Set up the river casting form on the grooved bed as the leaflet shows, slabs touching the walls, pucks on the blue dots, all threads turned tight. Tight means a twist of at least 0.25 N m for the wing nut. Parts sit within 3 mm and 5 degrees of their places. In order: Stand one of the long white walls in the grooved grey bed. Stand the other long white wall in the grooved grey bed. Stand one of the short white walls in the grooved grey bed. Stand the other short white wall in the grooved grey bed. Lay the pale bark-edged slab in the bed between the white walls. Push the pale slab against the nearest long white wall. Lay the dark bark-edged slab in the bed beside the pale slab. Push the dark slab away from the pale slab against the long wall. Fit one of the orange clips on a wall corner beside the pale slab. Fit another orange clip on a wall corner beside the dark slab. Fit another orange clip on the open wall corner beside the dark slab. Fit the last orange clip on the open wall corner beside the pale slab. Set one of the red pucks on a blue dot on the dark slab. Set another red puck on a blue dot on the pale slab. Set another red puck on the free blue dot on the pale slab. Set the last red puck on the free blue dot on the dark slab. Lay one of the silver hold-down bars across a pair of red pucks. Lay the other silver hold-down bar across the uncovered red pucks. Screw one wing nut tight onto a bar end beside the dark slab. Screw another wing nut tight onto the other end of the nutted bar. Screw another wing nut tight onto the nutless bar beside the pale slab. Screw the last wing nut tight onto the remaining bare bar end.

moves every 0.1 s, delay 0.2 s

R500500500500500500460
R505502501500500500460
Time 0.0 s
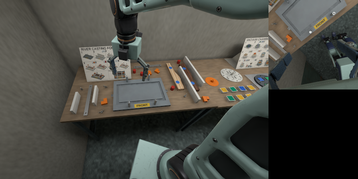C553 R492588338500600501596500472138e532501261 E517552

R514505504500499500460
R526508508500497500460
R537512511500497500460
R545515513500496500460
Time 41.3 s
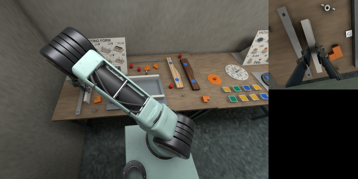C558 R409660347499600500600501510017e463540298 E495558

R523454502
R538463504e526468491
R550478505
R557490505
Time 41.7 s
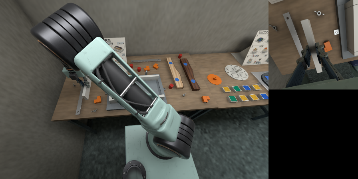C558 R419641348499600501600501510017e472526294 E495558

R559498505
R559499505
R559500505
R560499506
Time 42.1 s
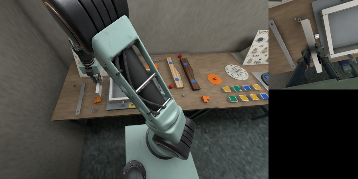C558 R441639350499600500600501510017e483518293 E495558

R558499505
R559499505
R558500505500501499500
R559500505
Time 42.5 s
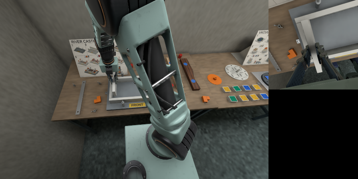C558 R470639353499600501600501510017e498510294 E495558

R560499506
R560499506e519495502
R558500505
R558499505
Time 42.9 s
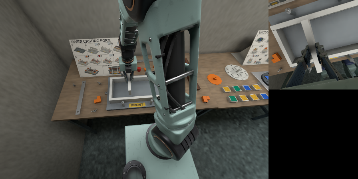C558 R496639356499600501600501509017e508506295 E495558

R559499505
R560499505
R560500505
R559500505
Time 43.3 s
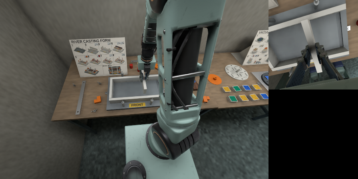C558 R518639358499600501600501509017e515506296 E495558

R555501505
R547503505
R530509503
R511515501
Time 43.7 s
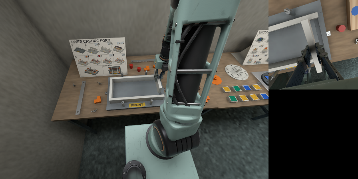C558 R543639360499600500600501509017e524506301 E495558

R501511500
hold
R500499500
hold
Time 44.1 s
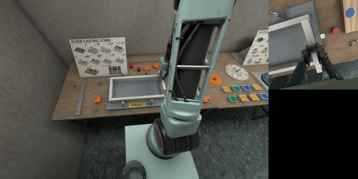C558 R549644361500600501600500509017e526509306 E495558

R500500500499500500500
R500501500497500500500
R501502501496500500500
R501503501497500500500
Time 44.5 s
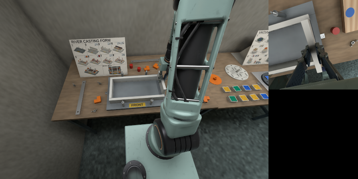C558 R549644361500600499600500509017e526509307 E495558

R501504500
R500502501
R500500502
R500501501502500501500
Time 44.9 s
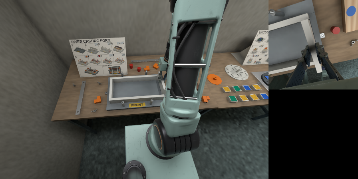C558 R549646361500600496600500509017e526511309 E495558

R500502499504500501500
R500502498
R500503498501500500500
R500509499
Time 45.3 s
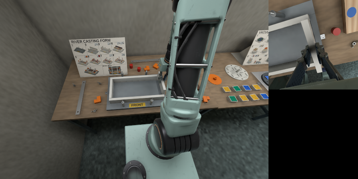C558 R549647361499600500600501509017e527510309 E495558

R500514500
R500519500
R500522499
R500519500
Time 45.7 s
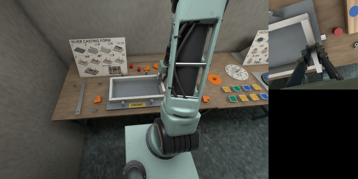C558 R549653361499600500600501509017e528513313 E495558

R500514500e499508510
R500511500e498506508
R500509500
R500505499
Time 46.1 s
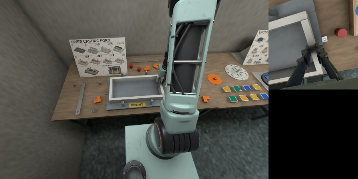C558 R549660361499600500600501509017e528517318 E495558

R500501500
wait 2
R500501500501500500540
R500501500501500500540
R500501500500500500540
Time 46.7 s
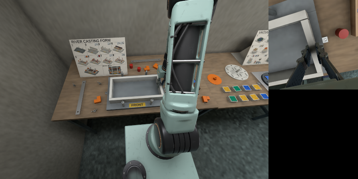C558 R549661361499600500600501509017e528517319 E495558

R500500500500500500540
R500500500500500500540
R500500500500500500540
R500500500500500500529
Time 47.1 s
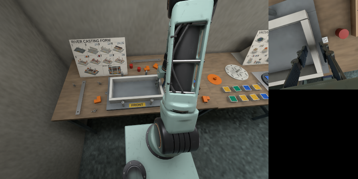C558 R549661361499600500600501509055e528517319 E495558

hold
hold
hold
R500495500
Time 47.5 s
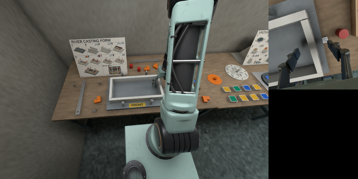C558 R549661361499600500600501509091e528517319 E495558

R501486501
R507478507
R517474516
R529476526
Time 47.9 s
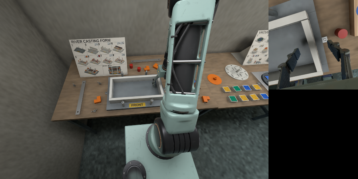C558 R549657361499600500600501509092e528515316 E495558

R537481533
R540485536
R541486539
R541486538
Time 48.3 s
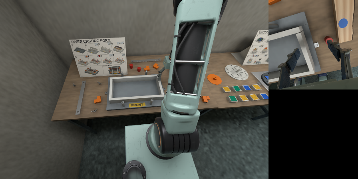C558 R562647373499600500600501509092e533518319 E495558

R541486537501500499500
R540487536
R537489534
R528497527
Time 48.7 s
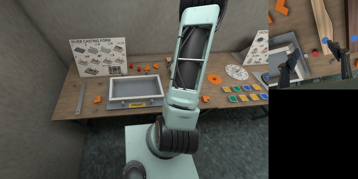C558 R580641390499600500600501509092e542527328 E495558

R516508516
R506512507
R502506502501501499500
hold
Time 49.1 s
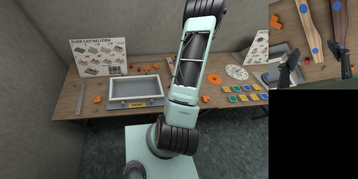C558 R590641399499600500600501509091e548534333 E495558

hold
hold
R500508500
R500516500e498507506
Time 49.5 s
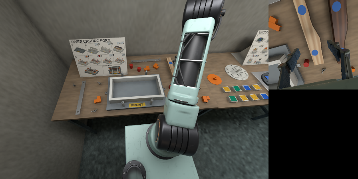C558 R591642399500600500600500508091e547534333 E495558

R500527499
R499533500
R500535500
R500535500
